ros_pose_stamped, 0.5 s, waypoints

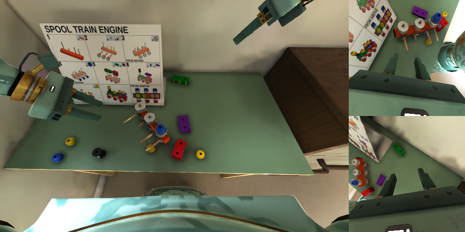R 593 -212 274, 35 36 -86, 71 -71 -1, 58. L 413 236 149, 12 -55 -83, -98 -21 0, 42. Base. Camera 213 -1 447, 51 -1 -86, -1 -100 0
right_pose: {position: {x: 0.5926, y: -0.2119, z: 0.2739}, orientation: {x: -0.892, y: -0.369, z: -0.238, w: 0.103}}
right_gripper: {position: 0.0584}
left_pose: {position: {x: 0.4128, y: 0.2360, z: 0.1493}, orientation: {x: 0.744, y: -0.599, z: 0.230, w: 0.184}}
left_gripper: {position: 0.0424}
base: {forward: 0.0000, left: 0.0000, turn_left: 0.000}

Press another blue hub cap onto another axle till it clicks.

right_pose: {position: {x: 0.5925, y: -0.2119, z: 0.2741}, orientation: {x: -0.892, y: -0.369, z: -0.239, w: 0.103}}
left_pose: {position: {x: 0.4760, y: 0.3681, z: 0.1498}, orientation: {x: 0.872, y: -0.373, z: 0.293, w: 0.125}}
left_gripper: {position: 0.0454}
base: {forward: 0.0001, left: 0.0000, turn_left: 0.000}
